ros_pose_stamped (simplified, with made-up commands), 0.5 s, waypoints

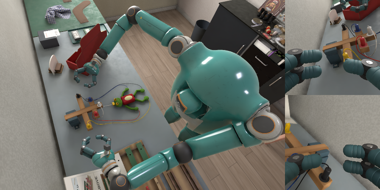R 519 -422 154, 80 59 -8, 56 -71 44, 26, tips 0 -22 130, 12 21 131, -12 21 130. L 585 -113 178, 6 -97 -23, -90 4 -43, 26, tips 0 22 129, 12 -21 130, -12 -21 130. Base. Camera 569 133 865, -36 -39 -84, -83 54 11
right_pose: {position: {x: 0.5190, y: -0.4218, z: 0.1541}, orientation: {x: -0.628, y: -0.379, z: -0.677, w: 0.062}}
right_gripper: {position: 0.0260}
right_thumb: {thumb_x: 0.0000, thumb_y: -0.0220, thumb_z: 0.1297}
right_index: {index_x: 0.0115, index_y: 0.0212, index_z: 0.1307}
right_middle: {middle_x: -0.0115, middle_y: 0.0209, middle_z: 0.1304}
left_pose: {position: {x: 0.5852, y: -0.1131, z: 0.1778}, orientation: {x: 0.435, y: -0.653, z: 0.537, w: 0.310}}
left_gripper: {position: 0.0265}
left_thumb: {thumb_x: 0.0000, thumb_y: 0.0224, thumb_z: 0.1295}
left_index: {index_x: 0.0115, index_y: -0.0210, index_z: 0.1304}
left_middle: {middle_x: -0.0115, middle_y: -0.0214, middle_z: 0.1304}
base: {forward: 0.0000, left: 0.0000, turn_left: 0.000}

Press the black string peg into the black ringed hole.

right_pose: {position: {x: 0.4881, y: -0.4233, z: 0.2095}, orientation: {x: -0.643, y: -0.365, z: -0.670, w: 0.068}}
right_gripper: {position: 0.0266}
right_thumb: {thumb_x: 0.0000, thumb_y: -0.0214, thumb_z: 0.1296}
right_index: {index_x: 0.0115, index_y: 0.0215, index_z: 0.1309}
right_middle: {middle_x: -0.0115, middle_y: 0.0211, middle_z: 0.1303}
left_pose: {position: {x: 0.5855, y: -0.1130, z: 0.1774}, orientation: {x: 0.435, y: -0.653, z: 0.537, w: 0.310}}
left_gripper: {position: 0.0264}
left_thumb: {thumb_x: 0.0000, thumb_y: 0.0217, thumb_z: 0.1295}
left_index: {index_x: 0.0115, index_y: -0.0218, index_z: 0.1306}
left_middle: {middle_x: -0.0115, middle_y: -0.0220, middle_z: 0.1303}
base: {forward: -0.0002, left: -0.0002, turn_left: 0.000}
